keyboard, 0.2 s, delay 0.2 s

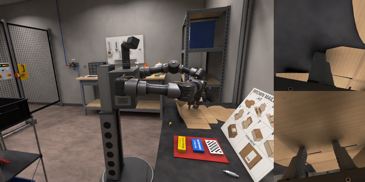R 454 457 1182, 10 81 58, -99 0 17, 50. L 562 462 1290, 1 100 1, -16 1 -99, 0. Base. Camera 476, -1 24 97, 100 5 0

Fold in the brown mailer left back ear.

R> z2 L> r12 s2
